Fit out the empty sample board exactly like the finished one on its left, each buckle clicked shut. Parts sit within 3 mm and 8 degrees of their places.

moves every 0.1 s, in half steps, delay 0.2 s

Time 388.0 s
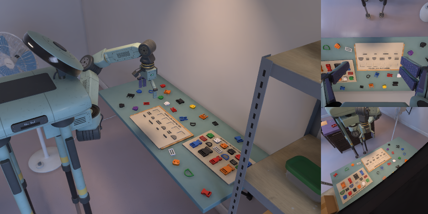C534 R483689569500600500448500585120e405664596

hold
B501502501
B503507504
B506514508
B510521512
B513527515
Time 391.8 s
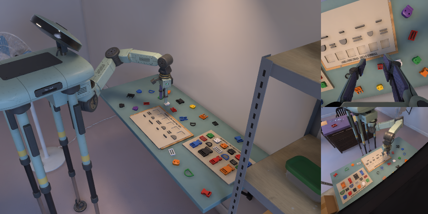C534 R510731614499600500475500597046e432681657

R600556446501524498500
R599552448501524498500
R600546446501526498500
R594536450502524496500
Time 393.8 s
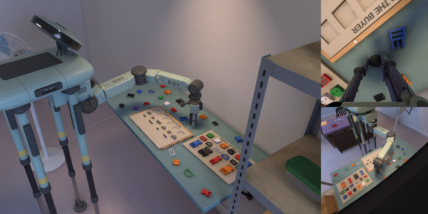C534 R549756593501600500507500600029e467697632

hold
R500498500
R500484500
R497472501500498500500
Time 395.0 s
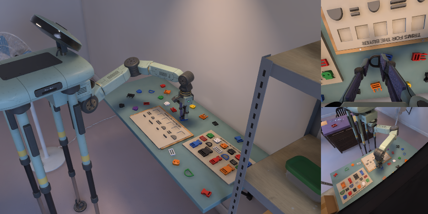C534 R531744597501600501447500585029e454686644

R429500516499426502500e445486538
R429500516499424502500e447502539
R429500516499424502500e447498534
R428502518499426502500e444492531
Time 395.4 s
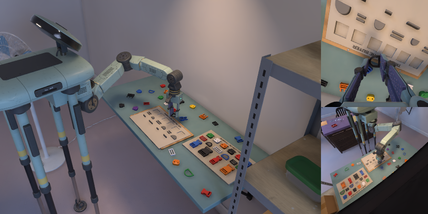C534 R516744600501600501410501543029e442683652

R428508518499426502500e444510535
R429516516499426502500e446512532
R429524516499424502500
R431522515500426500500
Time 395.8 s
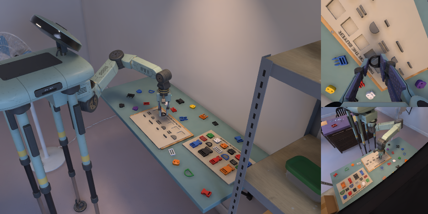C534 R500746604500600501401501489029e429684660

R445518512500442500500
R462512508499460502500e469508513
R481506503499480502500e490516509
R495502502
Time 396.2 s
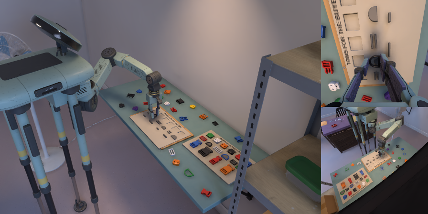C534 R488749606500600501414501448029e419682663

hold
hold
hold
R501506503500502500500
R501512503
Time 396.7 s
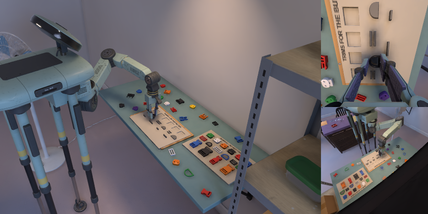C534 R488750606500600501416500446029e418683664

R499514502
R500512500500502500500
R500510500
R500510500
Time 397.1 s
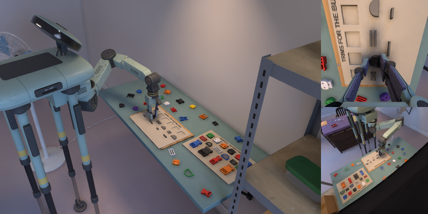C534 R488752607500600501416500447029e419684664

hold
hold
R500502500500500500510
R500502500500500500506
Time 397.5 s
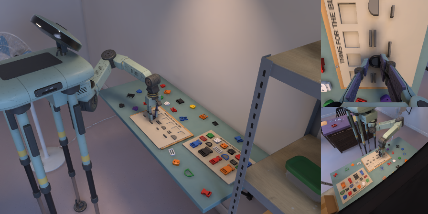C534 R488753607500600501415500447029e419685664

hold
hold
hold
hold
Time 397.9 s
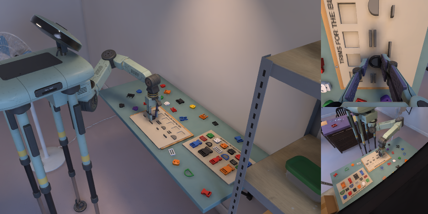C534 R488754607500600501415500447035e419685664

R499484502
R499470502500498500514
R500470511500486500500
R499476523500470500500
R498476540497450501500e472508510
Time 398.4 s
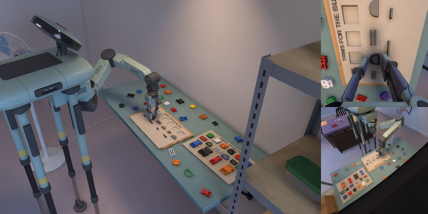C534 R488749608500600501417500444041e417683664

R498472553498432499500e467514512
R495482559500426500500e462500508
R495492560502424501500
R496498561500424500500
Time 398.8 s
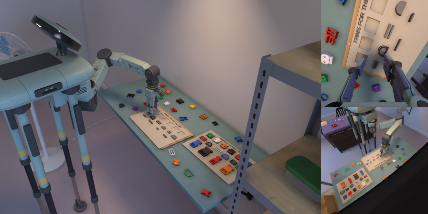C534 R487744618500600500451500413049e410683666

R497500559500426500500e470514509
R495502559500424500500e474522511
R495502559500426500500
R495500560502424501500
